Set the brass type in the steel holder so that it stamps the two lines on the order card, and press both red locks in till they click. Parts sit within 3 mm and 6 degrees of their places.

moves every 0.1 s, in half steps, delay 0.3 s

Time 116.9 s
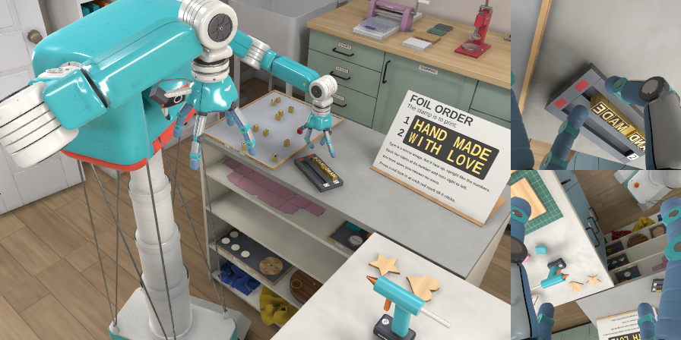C537 R489616425500600501536499593126t500427623i572500623m500572623r428500623e430588390 L561730593500600500588500547026t500520623i595500610m500480623r407500612e503667637

L512498605500492500500e484484527
L513498604501492499500
L512498605501494499500
L512498602500494500500
L511502592500492500500
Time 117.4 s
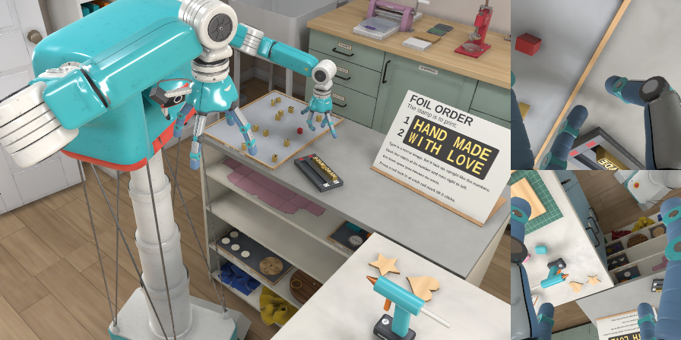C537 R489616425500600501536499593126t500427623i572500623m500572623r428500623e430588390 L565730621499600499585501553026t500520623i595500610m500480623r407500612e499660647

L510504579501494499500
L506510561503496500500
L505514543500496500500
L502514523
L501510510
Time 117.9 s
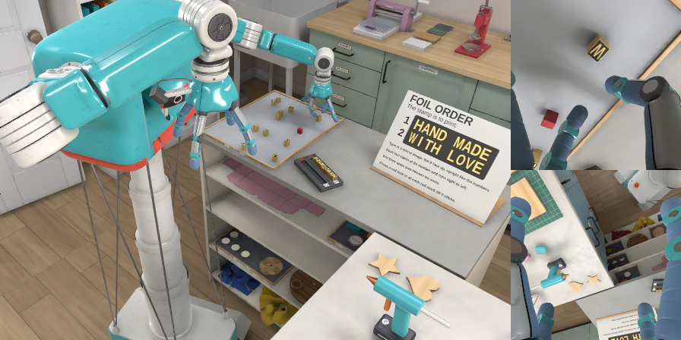C537 R489616425500600501536499593126t500427623i572500623m500572623r428500623e430588390 L568730647500600499581500559026t500520623i595500610m500480623r407500612e498656650

L499504504
hold
hold
hold
L503502500501494501500
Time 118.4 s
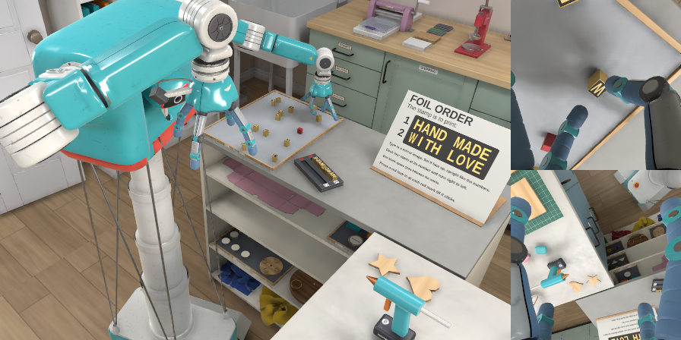C537 R489616425500600501536499593126t500427623i572500623m500572623r428500623e430588390 L569734654500600499580501560026t500520623i595500610m500480623r407500612e500657648

L504504499503492500500
L503506497501494499500
L500508500
L499512501
L500512500
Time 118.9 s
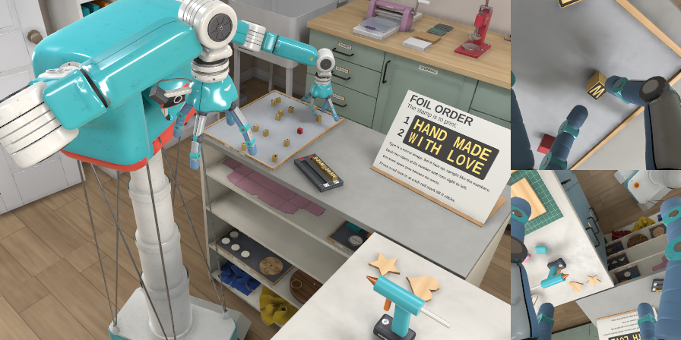C537 R489616425500600501536499593126t500427623i572500623m500572623r428500623e430588390 L570734653500600500578500563026t500520623i595500610m500480623r407500612e501658647

L500510500
L499506501t500495500m500504500
L497504500t500494500
Lt500494500m500505500
Lt500494500m500505500
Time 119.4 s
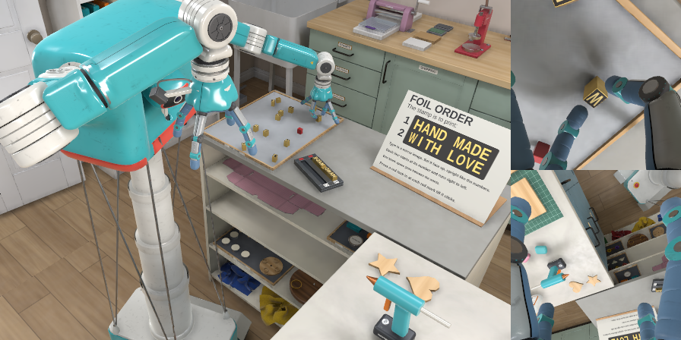C537 R489616425500600501536499593126t500427623i572500623m500572623r428500623e430588390 L570738653500600500577500564026t500520623i595500610m500480623r407500612e502659645

Lt500494500m500505500
Lt500498499m500501499
Lt500497498i500500499m500504498r498500498
Li499500501m500505497r499500499
Lt500496498i498500501m500506498
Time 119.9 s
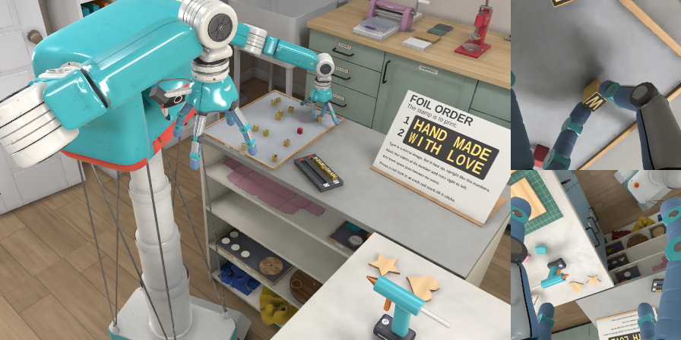C537 R489616425500600501536499593126t500427623i572500623m500572623r428500623e430588390 L570739653500600500577500564015t500513624i595500610m500485624r407500612e502660645

Lr499500499
L500490500
L500480500i497500502
L499468501
L499462499500502500500
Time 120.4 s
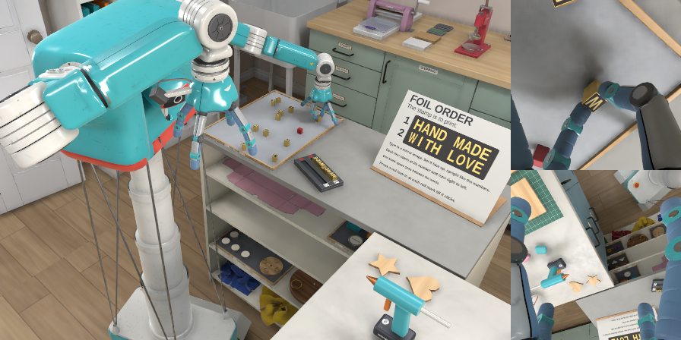C537 R489616425500600501536499593126t500427623i572500623m500572623r428500623e430588390 L570739653500600500577500564014t500513624i592500612m500485623r409500613e502660645

L500458486499518501500
L498458469499534501500
L495466452500544500500e488492511
L494478436499550499500
L494488428499554499500
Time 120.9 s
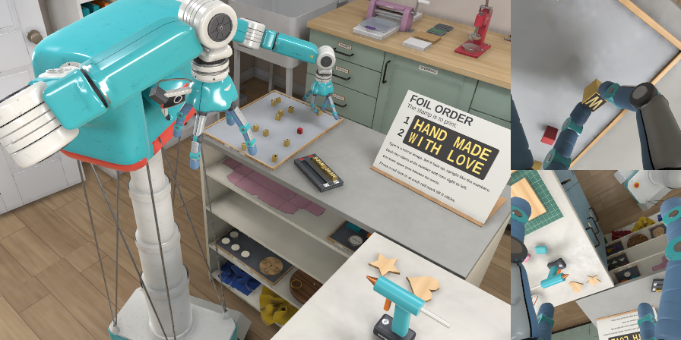C537 R489616425500600501536500593126t500427623i572500623m500572623r428500623e430588390 L570730651499600500583500556014t500513624i590500614m500485624r410500614e501656649

L494494428500558500500
L496496426500562500500
L494498428499566501500
L493496426499568501500
L494496428499570499500
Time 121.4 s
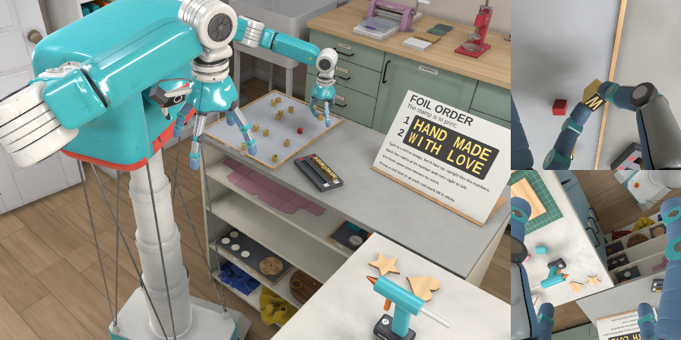C537 R489616425500600501536500593126t500427623i572500623m500572623r428500623e430588390 L568726633500600501600500509014t500513624i589500614m500485624r410500614e499655650

L494498428499574499500
L493498426500576500500
L493496426500574500500e519510476
L494496428497576500500e520512475
L493498426497578500500
